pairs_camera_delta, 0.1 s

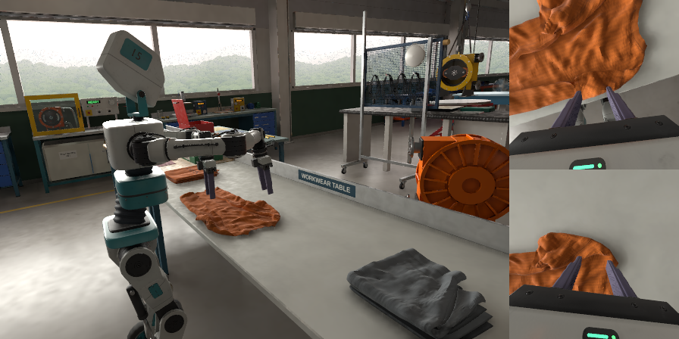R 58 92 1492, 19 94 29, 36 21 -91, 60. L -202 113 1480, 7 97 24, 37 20 -91, 60. Base. Camera 1417, -5 -97 -25

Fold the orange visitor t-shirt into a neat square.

R: position x=+0 y=+0 z=+0 rotation rx=+0.0 ry=+0.0 rz=-0.1 | L: position x=+0 y=+0 z=+0 | base forward=+0 left=+0 turn_left=+5.8
